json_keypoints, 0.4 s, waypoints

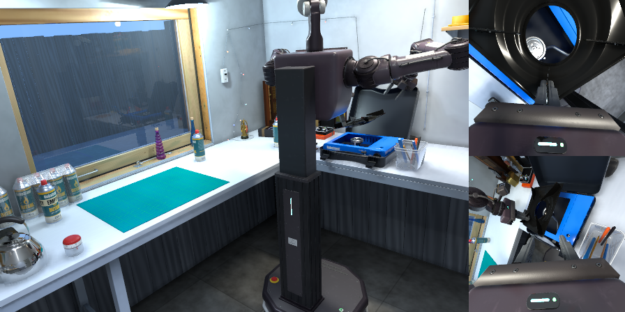R 461 -189 358, 24 59 -77, 41 -78 -47, 50. L 487 67 185, -1 -29 -96, -73 -65 21, 3. Base. Camera -1325 -769 678, 70 65 -31, 66 -75 -9
{"right": {"points": [431.8, -260.3, 449.9, 446.7, -161.9, 374.2, 475.3, -216.9, 341.0]}, "left": {"points": [488.3, 102.0, 300.0, 478.6, 59.7, 187.6, 495.2, 74.5, 182.9]}, "base": [0.0, 0.0, 0.000]}

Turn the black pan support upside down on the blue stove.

{"right": {"points": [450.2, -251.6, 404.4, 456.1, -134.3, 361.5, 493.7, -173.6, 316.9]}, "left": {"points": [474.5, 124.0, 293.7, 464.6, 40.3, 207.7, 479.4, 50.8, 198.2]}, "base": [-0.1, 0.0, 0.000]}
